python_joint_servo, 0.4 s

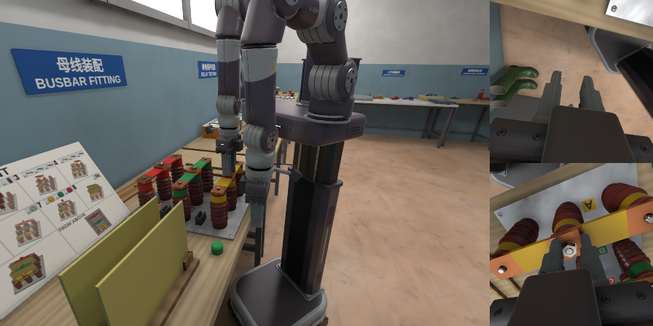R joints -39 31 28 119 -2 0 -83, 280 -11 1018, 2 1 -100, 83 56 2, 25. L joints 8 34 36 114 4 -4 -56, 324 228 983, 0 0 -100, -70 -72 0, 27. Torso joints 901. Base. Camera 618 631 1351, -49 -78 -39, -85 53 1
right.servo_j([-0.677, 0.538, 0.496, 2.082, -0.042, 0.003, -1.444])
right.gripper.move(0.025)
left.servo_j([0.139, 0.591, 0.620, 1.997, 0.069, -0.069, -0.979])
left.gripper.move(0.027)
torso.move(0.901)
base.move(0.000, 0.000, 0.000)

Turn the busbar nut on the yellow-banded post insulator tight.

right.servo_j([-0.668, 0.592, 0.387, 2.153, -0.512, -0.020, -1.795])
right.gripper.move(0.009)
left.servo_j([0.141, 0.582, 0.618, 2.005, 0.069, -0.064, -0.980])
torso.move(0.898)
